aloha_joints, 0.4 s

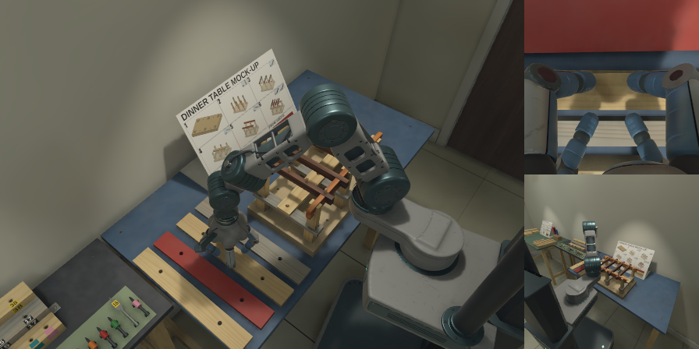R joints 8 -46 28 110 0 42 94, 519 202 864, 0 0 -100, 55 -83 0, 54, tips 0 -37 157, 37 0 157, 0 37 157, -36 0 157. Torso joints 587. Base. Camera 162 686 1881, 30 -57 -76, -88 -47 0
[0.142, -0.799, 0.482, 1.927, 0.005, 0.736, 1.638, 0.34, 0.000, -0.037, 0.157, 0.037, 0.000, 0.157, 0.000, 0.037, 0.157, -0.036, 0.000, 0.157, 0.587, 0.000, 0.000, 0.000]

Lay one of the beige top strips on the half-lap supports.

[0.145, -0.801, 0.478, 1.932, 0.005, 0.730, 1.639, 0.46, 0.000, -0.048, 0.157, 0.048, 0.000, 0.157, 0.000, 0.048, 0.157, -0.047, 0.000, 0.157, 0.587, 0.000, 0.000, 0.000]
